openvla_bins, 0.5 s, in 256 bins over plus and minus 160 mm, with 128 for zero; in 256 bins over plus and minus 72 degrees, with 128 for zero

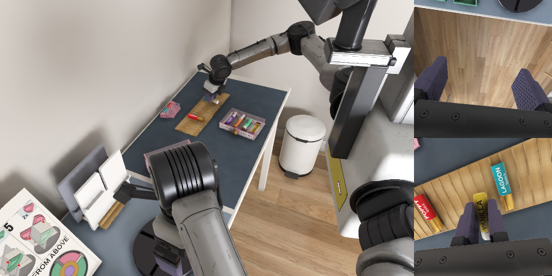R 16 -182 1318, -22 58 79, 62 -54 57, 17. L -33 172 503, 0 73 69, 47 -61 64, 94. Base. Camera 834, -1 -73 -68

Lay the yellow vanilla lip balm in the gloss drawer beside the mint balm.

157 141 111 129 153 152 29 128 128 128 128 128 128 255 128 128 128
